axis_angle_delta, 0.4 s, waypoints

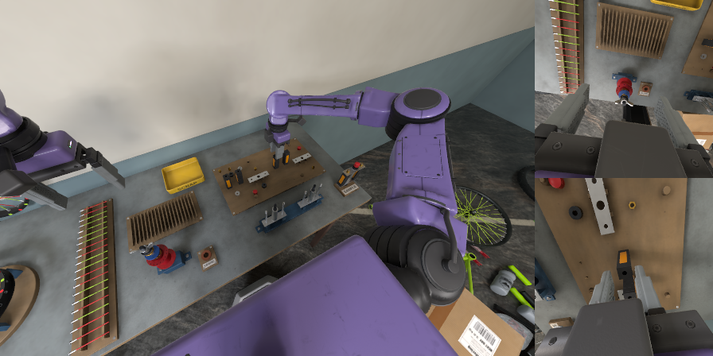R 543 -291 97, 0 0 -100, 100 2 0, 32. L 442 201 312, 0 0 -100, 0 -100 0, 94. Base. Head -27 55. Camera 115 -33 620, 52 -26 -82, -45 -89 0

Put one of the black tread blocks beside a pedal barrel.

right position: 0.1 -0.1 -3.4; rotation: -0.04 0.12 0.99 0.4
left position: 0.0 0.0 0.0
base: 0.0 0.0 0.0
